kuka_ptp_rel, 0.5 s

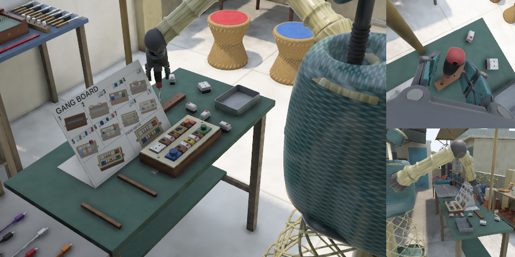R joints 123 29 37 100 -94 -66 -62, 834 -277 954, 28 -42 -86, -81 -59 2, 56. Torso joints 641. Base. Camera -111 1146 1905, 39 -71 -59, -88 -47 -2

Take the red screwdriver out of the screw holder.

PTP_REL {A1 -4.07, A2 6.60, A3 6.61, A4 -7.03, A5 17.89, A6 0.55, A7 -18.40}
